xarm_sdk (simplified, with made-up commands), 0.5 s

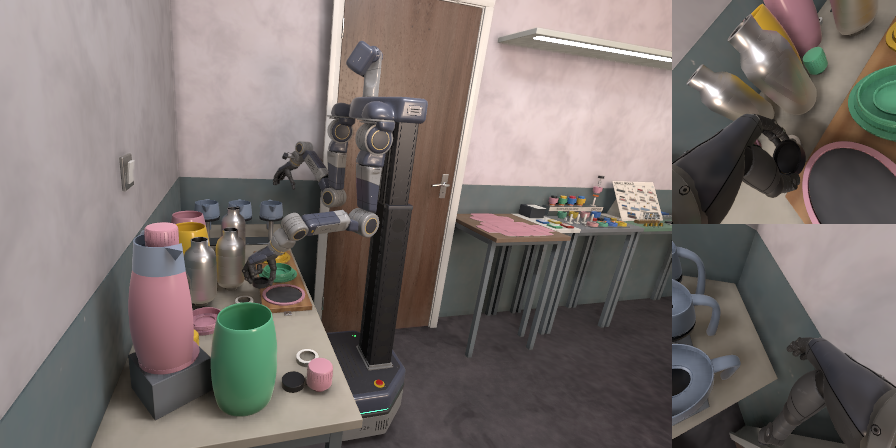R 288 -470 261, 0 0 -100, 61 -79 0, 96, tips 15 -21 118, 21 113 119, 4 115 121, -12 114 117, -28 110 99. L 454 267 86, 0 1 -100, -90 44 1, 49, tips 15 -15 124, 24 -79 125, 6 -79 125, -10 -42 56, -22 -42 51. Base. Camera 542 1388 635, -27 -92 -29, -96 26 8
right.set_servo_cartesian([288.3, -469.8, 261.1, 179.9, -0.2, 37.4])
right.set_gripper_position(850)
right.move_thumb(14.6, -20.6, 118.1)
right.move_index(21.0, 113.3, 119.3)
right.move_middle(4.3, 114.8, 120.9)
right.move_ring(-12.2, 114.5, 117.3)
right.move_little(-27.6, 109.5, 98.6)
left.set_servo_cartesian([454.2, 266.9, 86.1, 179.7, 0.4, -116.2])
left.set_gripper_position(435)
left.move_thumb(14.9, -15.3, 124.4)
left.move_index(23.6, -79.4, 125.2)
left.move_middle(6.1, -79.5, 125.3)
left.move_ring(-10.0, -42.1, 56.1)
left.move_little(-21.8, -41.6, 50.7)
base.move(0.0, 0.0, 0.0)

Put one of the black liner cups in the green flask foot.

right.set_servo_cartesian([288.8, -469.6, 261.0, 179.9, -0.2, 37.4])
right.move_thumb(14.6, -21.5, 118.2)
right.move_index(21.1, 113.3, 119.2)
right.move_middle(4.4, 114.8, 121.0)
right.move_ring(-12.1, 114.2, 117.2)
right.move_little(-28.2, 111.7, 96.8)
left.set_servo_cartesian([405.8, 159.2, 84.8, 179.9, 0.4, -118.5])
left.set_gripper_position(305)
left.move_thumb(15.2, -26.7, 123.2)
left.move_index(23.6, -73.9, 125.3)
left.move_middle(6.1, -73.0, 124.1)
left.move_ring(-10.5, -41.7, 56.7)
left.move_little(-21.1, -40.8, 51.4)
base.move(0.0, 0.1, 0.0)
